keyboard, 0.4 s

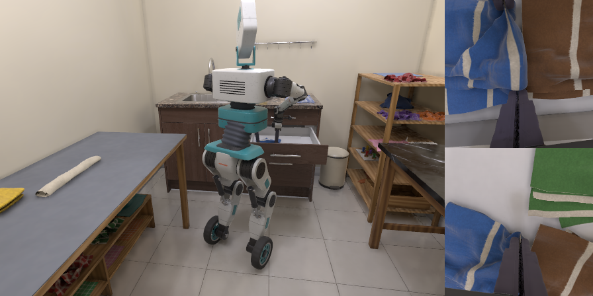R 402 685 1949, -1 99 13, -17 12 -98, 2. L 263 685 1972, 16 98 10, -16 12 -98, 3. Base. Camera 1351, -1 35 94, 100 2 0

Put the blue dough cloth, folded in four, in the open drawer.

R> a1 f14 s7 k6 j1 x1 L> a1 f13 s7 k6 j1 x3
